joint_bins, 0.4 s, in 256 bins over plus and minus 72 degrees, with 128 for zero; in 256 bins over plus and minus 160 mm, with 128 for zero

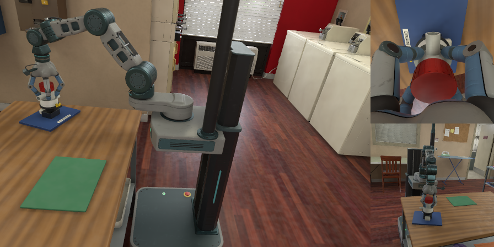R joints 1 12 34 83 1 63 52, 663 -101 130, 1 -1 -100, 41 -91 1, 49, tips 0 -32 156, 34 0 157, 0 35 157, -33 0 156. Torso joints 575. Base. Camera 150 1061 671, -11 -87 -49, -99 7 11

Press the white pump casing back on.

128 128 124 128 128 132 128 53 128 128 128 128 128 128 128 128 128 128 128 128 128 128 128 128
